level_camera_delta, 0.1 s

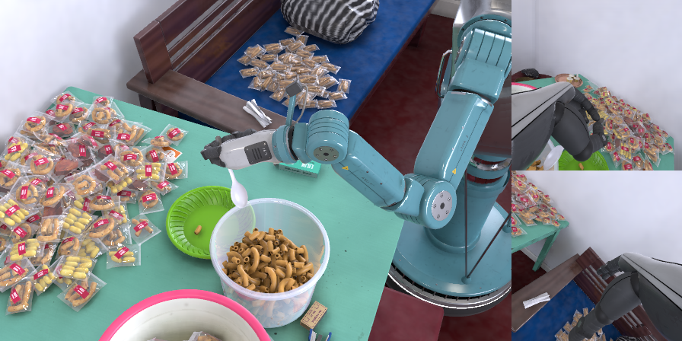R 96 804 1306, 0 100 0, -93 0 38, 96, tips 15 -12 123, 21 106 124, 4 106 125. L -65 793 759, -50 53 68, 80 -3 60, 0, tips 16 -36 106, 19 -55 108, 6 -43 70. Camera 1085, 0 75 66, 100 -1 0

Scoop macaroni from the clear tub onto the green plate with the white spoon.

R500500500500500500500 L514538472498497498501t501497498i500504498m500500499
